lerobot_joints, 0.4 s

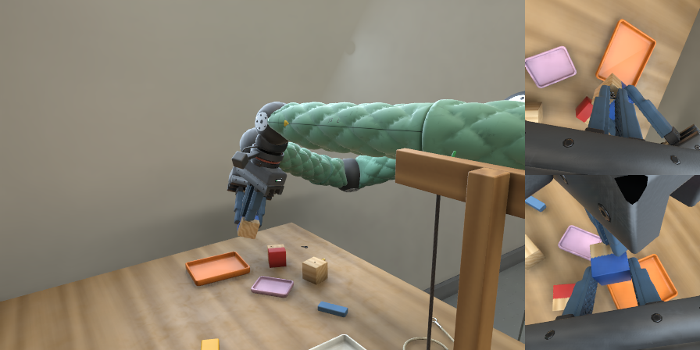R joints 43 57 -27 103 89 -72 -52, 827 -386 121, 42 59 -70, 91 -27 32, 39. L joints 98 -4 -94 70 86 -72 89, 838 -357 150, 27 -21 -94, 18 -95 26, 8. Torso joints 537. Camera 1170 443 467, -41 -88 -26, -90 43 -5
{"right_j1.pos": 43.4, "right_j2.pos": 57.0, "right_j3.pos": -27.5, "right_j4.pos": 102.6, "right_j5.pos": 89.4, "right_j6.pos": -72.1, "right_j7.pos": -52.3, "right_grip.pos": 36, "left_j1.pos": 98.2, "left_j2.pos": -4.4, "left_j3.pos": -93.8, "left_j4.pos": 70.4, "left_j5.pos": 86.3, "left_j6.pos": -72.4, "left_j7.pos": 89.2, "left_grip.pos": 8, "t1.pos": 536.9}

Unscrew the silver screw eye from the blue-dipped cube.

{"right_j1.pos": 41.4, "right_j2.pos": 57.8, "right_j3.pos": -26.6, "right_j4.pos": 104.7, "right_j5.pos": 86.7, "right_j6.pos": -68.3, "right_j7.pos": -47.7, "right_grip.pos": 27, "left_j1.pos": 97.4, "left_j2.pos": -4.3, "left_j3.pos": -92.8, "left_j4.pos": 70.4, "left_j5.pos": 85.4, "left_j6.pos": -72.9, "left_j7.pos": 141.8, "left_grip.pos": 0, "t1.pos": 538.0}
